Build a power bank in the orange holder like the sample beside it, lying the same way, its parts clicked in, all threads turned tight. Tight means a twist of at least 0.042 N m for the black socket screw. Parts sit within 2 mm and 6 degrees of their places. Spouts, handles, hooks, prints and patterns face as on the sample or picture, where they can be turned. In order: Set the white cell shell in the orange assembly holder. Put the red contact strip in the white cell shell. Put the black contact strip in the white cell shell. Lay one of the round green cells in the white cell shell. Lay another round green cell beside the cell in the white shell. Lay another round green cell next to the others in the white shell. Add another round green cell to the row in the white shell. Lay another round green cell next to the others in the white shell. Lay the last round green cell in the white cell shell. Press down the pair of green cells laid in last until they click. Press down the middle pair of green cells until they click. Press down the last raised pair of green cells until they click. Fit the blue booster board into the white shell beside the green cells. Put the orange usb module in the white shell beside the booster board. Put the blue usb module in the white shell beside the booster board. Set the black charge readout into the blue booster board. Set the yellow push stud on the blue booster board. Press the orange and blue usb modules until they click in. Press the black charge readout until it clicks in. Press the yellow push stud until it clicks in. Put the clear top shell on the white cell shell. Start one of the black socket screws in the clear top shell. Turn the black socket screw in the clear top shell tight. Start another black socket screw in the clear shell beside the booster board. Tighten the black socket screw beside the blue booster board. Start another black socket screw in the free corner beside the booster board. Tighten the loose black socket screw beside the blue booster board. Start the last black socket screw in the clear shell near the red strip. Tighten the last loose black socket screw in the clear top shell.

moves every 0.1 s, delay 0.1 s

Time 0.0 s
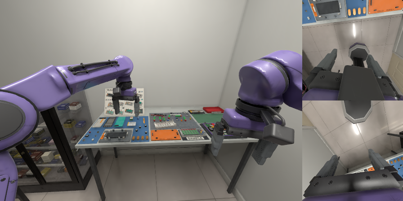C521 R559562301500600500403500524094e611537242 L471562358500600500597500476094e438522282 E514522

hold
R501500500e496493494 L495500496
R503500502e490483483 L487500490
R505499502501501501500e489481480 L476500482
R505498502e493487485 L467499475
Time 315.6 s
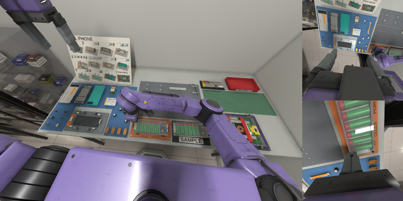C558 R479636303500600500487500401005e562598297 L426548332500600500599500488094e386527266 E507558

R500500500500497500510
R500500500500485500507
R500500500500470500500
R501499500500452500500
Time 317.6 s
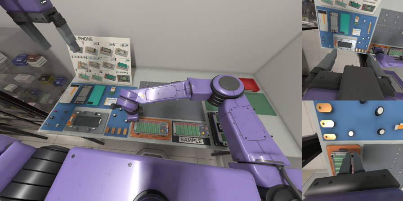C558 R480636303500600500470500595012e562567302 L426549332500600500599500488094e386527266 E507558

R500499500499431500500
R500499500500430500500
R500500500500430500500e499491499
R500500500500430500500
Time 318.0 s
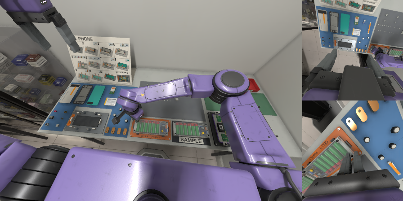C558 R479636303500600500408500538012e561562302 L426549332500600500599500488094e386527266 E507558

R500500500500431500500
R500500500500431500500
R501500499500432500500
R500499500500437500500
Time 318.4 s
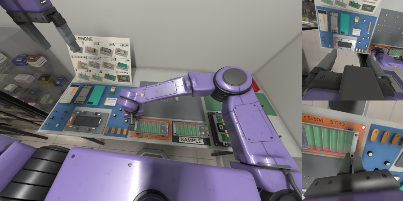C558 R479636303500600500411500454012e560559301 L426549332500600500599500488094e386527265 E507558

R500500500500447500500
R500500500500466499500
hold
R500500500500496500500
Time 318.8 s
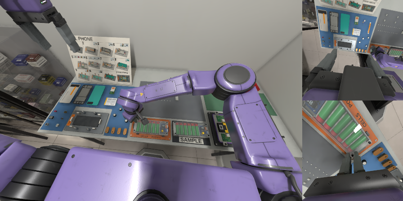C558 R479636303500600500443500418012e559556301 L426549332500600500599500488094e386527265 E507558

hold
hold
R500499500500515500488
R500499499500531500500
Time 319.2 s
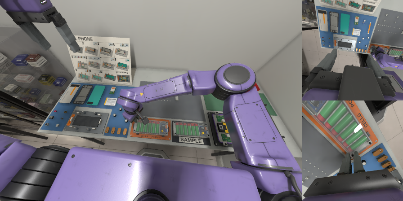C558 R479636303500600500440500420005e560557301 L426549332500600500599500488094e386527265 E507558

R500500500500549500500
R500500500500560500500
R501500500500567500500
R500500500500569500500
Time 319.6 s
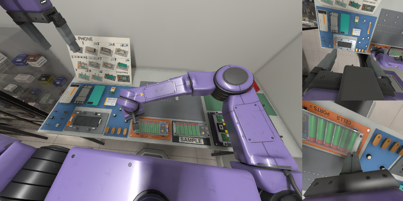C558 R479636303500600500403500476005e560559302 L426548332500600500599500488094e386527266 E507558

R500500500500570500500e505514502
R500500500500570501500
R500500500500570501500
R500500500500570501500
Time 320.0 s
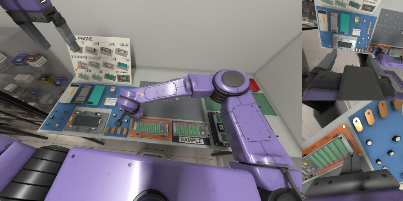C558 R480636303500600500420500560005e562564302 L426548332500600500599500488094e386527266 E507558

R500500500500569500500
R499500500500569500500
R499500500500569500500
R499500500500570500500e503519500 Le500499500
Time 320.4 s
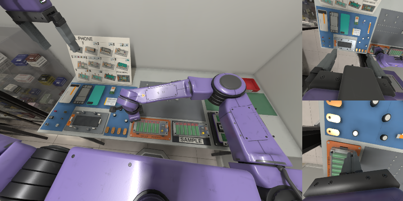C558 R480636303500600500494500600005e562568303 L426548332500600500599500488094e386527266 E507558

R499500500500570500500
R499500500500570500500
R499500501501570500500
R499500501501570500500
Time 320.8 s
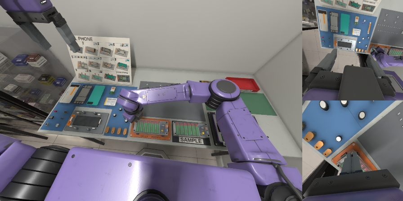C558 R480636303501600500573500569005e563575303 L426549332500600500599500488094e386527265 E507558

R500500501501570501500
R500500501500569501500
R500500501500570500500e501525496
R500500501500570500500
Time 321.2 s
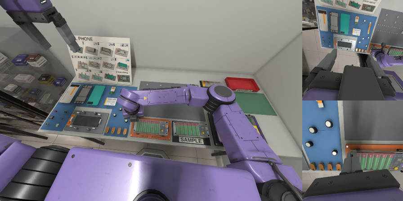C558 R480636303500600500599500489005e564583302 L426549332500600500599500488094e386527266 E507558

R500500501500570500500
R500500500500570500500
R500500500500570500500
R500500500500568500500
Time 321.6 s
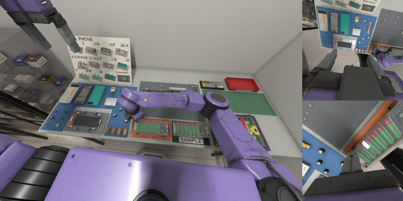C558 R480637303500600500555500416005e563591300 L426549332500600500599500488094e386527265 E507558

R499500500500562500500
R499500500500553500500
R499500500500534500500
hold
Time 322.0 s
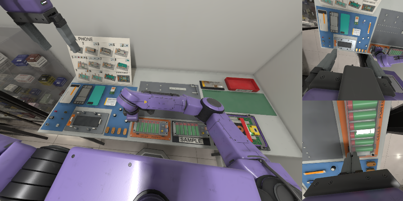C558 R480637303500600500490500400005e562597298 L426549332500600500599500488094e386527266 E507558

hold
hold
R499500500500500500540
R499500500500500500540
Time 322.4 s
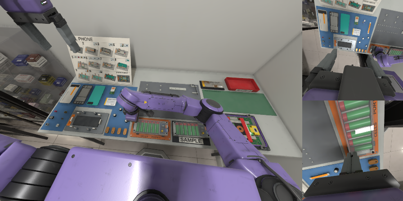C558 R480637303500600500487500401017e561598298 L426549332500600500599500488094e386527266 E507558

R500500500500500500540
R500500500500499500515
hold
hold
